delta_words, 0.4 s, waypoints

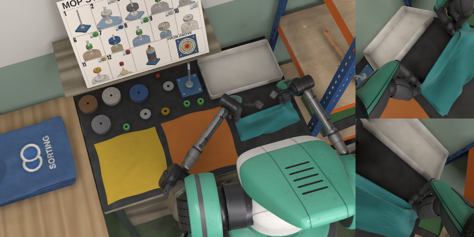R 353 1678 817, 9 96 -26, -30 28 91, 0, tips 11 47 121, 23 51 126, 4 58 126, -13 47 122, -28 49 109. L 168 1677 754, 10 96 -27, -10 -26 -96, 0, tips 15 -36 125, 21 -51 126, 4 -49 126, -13 -47 122, -28 -49 109. Base. Camera 1709, -4 91 41, 100 4 0

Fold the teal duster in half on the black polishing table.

R left 4 down 4 away 16 tipaway 1 open 1t508526485i496477488m500489495r500500500l500500500 L left 6 down 4 away 18 tipaway 2 tipleft 1 open 1t502475490i498514494m501508495r500500500l500500500 B500500500
